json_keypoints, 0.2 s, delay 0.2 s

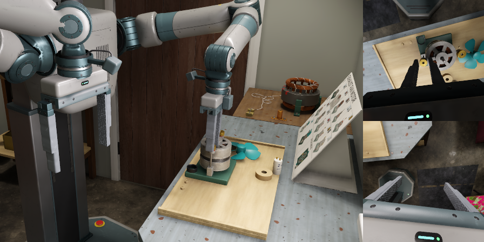R 457 -376 263, 0 0 -100, 0 -100 0, 128. L 542 53 132, -1 0 -100, -14 99 0, 30. Base. Camera 994 -867 635, -48 79 -39, 84 53 4
{"right": {"points": [456.9, -376.6, 382.8, 456.9, -302.4, 263.0, 456.7, -450.4, 262.7]}, "left": {"points": [543.1, 53.8, 252.3, 538.8, 78.0, 132.3, 546.0, 28.7, 132.4]}, "base": [0.0, 0.0, 0.000]}

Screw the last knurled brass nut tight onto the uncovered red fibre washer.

{"right": {"points": [457.0, -376.6, 382.9, 456.9, -302.4, 263.1, 456.7, -450.4, 262.8]}, "left": {"points": [542.9, 54.2, 252.1, 519.3, 62.2, 132.1, 566.1, 45.2, 132.1]}}
